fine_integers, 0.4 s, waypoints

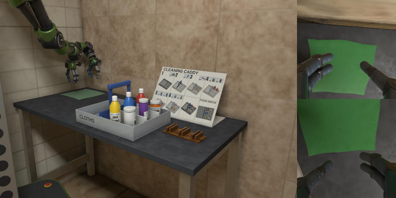R 429 262 125, 0 -1 -100, 27 -96 1, 50, tips 0 -34 146, 12 33 146, -12 33 146. L 631 320 130, 0 -1 -100, 26 -96 1, 50, tips 0 34 146, 12 -33 147, -12 -33 147. Base. Camera -188 -1555 489, 57 78 -26, 81 -59 0
42937,26156,12532,31022,4201,-34,5005,0,-3440,14552,1151,3269,14646,-1152,3282,14635,63057,32026,12974,31030,4156,-88,5045,0,3444,14584,1151,-3302,14680,-1152,-3321,14677,0,0,0

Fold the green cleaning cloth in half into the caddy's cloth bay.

43022,28318,11932,31087,4221,-9,5036,0,-3447,14528,1152,3174,14642,-1151,3274,14597,63069,33747,11974,31074,4177,-50,5058,0,3452,14581,1152,-3312,14674,-1152,-3331,14671,3,-1,2
